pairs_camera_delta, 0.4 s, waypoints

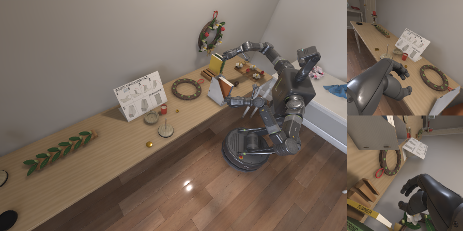R 479 -543 1575, -42 -5 90, -80 49 -35, 19, tips 15 29 124, 23 64 125, 6 64 126, -10 40 66, -21 39 59. L 403 -126 1204, -20 -22 96, 98 -15 17, 24, tips 15 -27 124, 24 -66 126, 7 -67 126, -10 -40 66, -21 -39 59. Base. Camera 1961, 4 -62 -78

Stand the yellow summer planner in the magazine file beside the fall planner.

R: position x=-3 y=-69 z=+69 rotation rx=-1.9 ry=-2.0 rz=+2.0 grip=-1 thumb thumb_x=+0 thumb_y=+1 thumb_z=+0 index index_x=+0 index_y=+0 index_z=+0 middle middle_x=+0 middle_y=+0 middle_z=+0 ring ring_x=+0 ring_y=+0 ring_z=+0 little little_x=+0 little_y=+0 little_z=+0 | L: position x=+0 y=+0 z=+0 grip=+1 thumb thumb_x=+0 thumb_y=+0 thumb_z=+0 index index_x=-1 index_y=+0 index_z=+0 middle middle_x=+0 middle_y=+0 middle_z=+0 ring ring_x=+0 ring_y=+0 ring_z=+0 little little_x=+0 little_y=+0 little_z=+0 | base forward=+0 left=+0 turn_left=+0.0
